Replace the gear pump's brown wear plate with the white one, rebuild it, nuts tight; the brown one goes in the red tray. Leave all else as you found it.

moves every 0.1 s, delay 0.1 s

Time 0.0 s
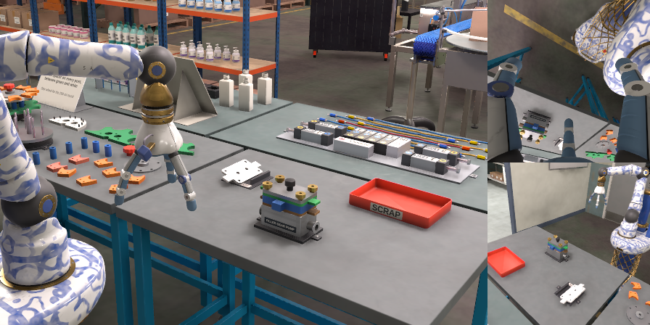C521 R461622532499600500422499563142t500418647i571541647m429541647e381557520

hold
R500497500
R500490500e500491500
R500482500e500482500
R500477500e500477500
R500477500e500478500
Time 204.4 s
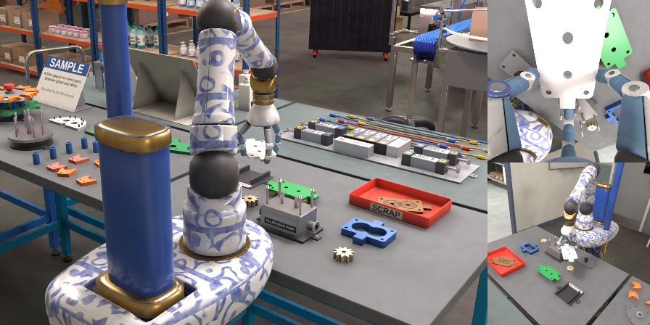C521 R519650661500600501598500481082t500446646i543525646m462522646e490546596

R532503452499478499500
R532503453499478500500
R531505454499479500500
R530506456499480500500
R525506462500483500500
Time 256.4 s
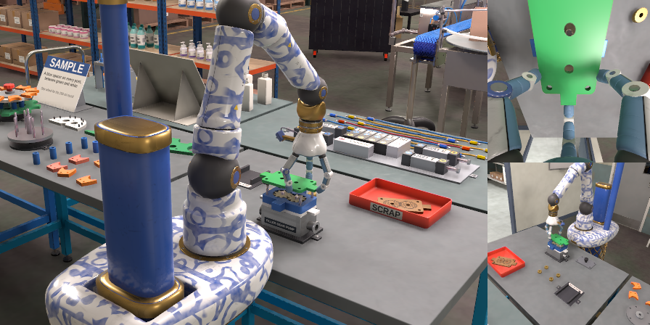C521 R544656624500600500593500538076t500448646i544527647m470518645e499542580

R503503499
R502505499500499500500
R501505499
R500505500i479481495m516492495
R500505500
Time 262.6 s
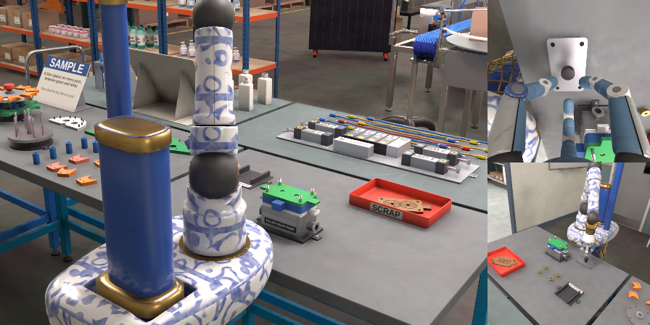C521 R482674647501600499593500538038t500473647i523513647m477513646e485548599

R500509500
hold
hold
R500500499
R500505499
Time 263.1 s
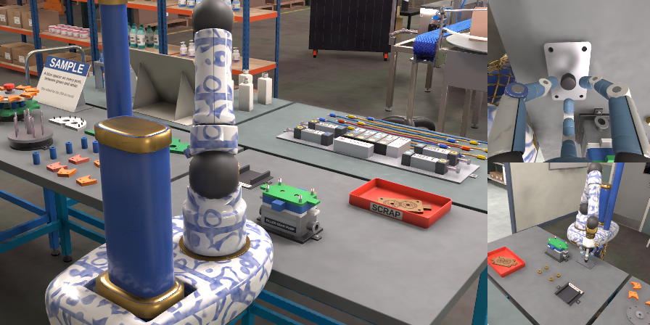C521 R482677647501600500593500538038t500473647i523513647m477513646e485549601

R500510499501500501500
R500513500
R500512500
R499507499
hold
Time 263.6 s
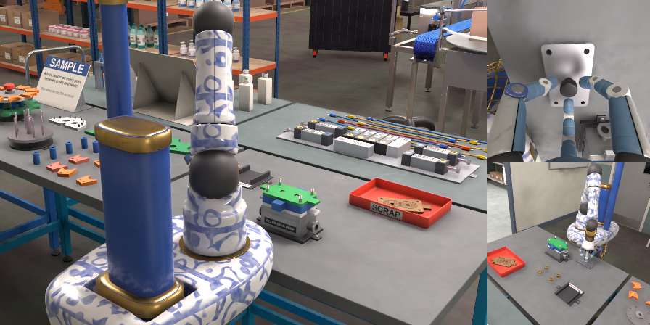C521 R481683647500600500593500538038t500473647i523513647m477513646e485551605

R500500500
Rt500503500i498499500m502499500
Rt500505500i496498500m504498500
Rt500505500
Rt500505500i496498500m504498500
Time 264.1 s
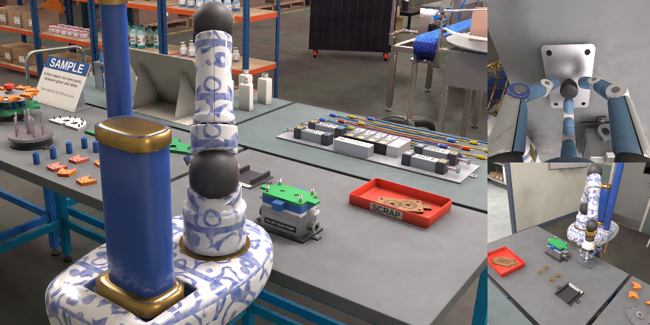C521 R481683647500600500593500538031t500477647i520512647m479512647e485551605

Rt500505500i496497500m504498500
Rt500505500i496497500m504498500
Rt500505500i496497500m504498500
Rt500505498i493496497m506496497
Rt500515492i481489489m518489489
Rt500524486i471483479m529483480
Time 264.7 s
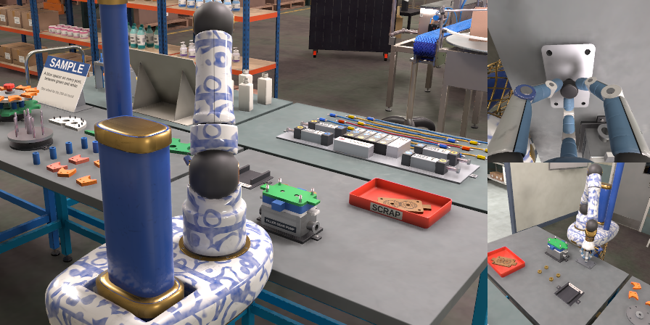C521 R481683647500600500593500538022t500482647i517510647m483510646e485551605

Rt500526484i469482476m531483477
Rt500525485
Rm530483478
Rt500524486
hold
R500498500
R501492500
R501483500
R503468499
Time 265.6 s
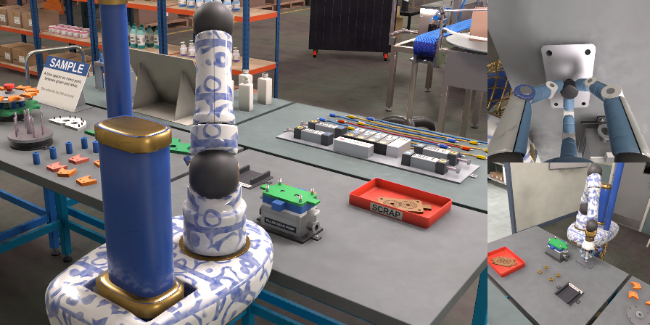C521 R481681647500600500593500538021t500483646i516510646m484509646e485550603

R505457498
R511450497500501500500
R516447496
R519454495
R519466495
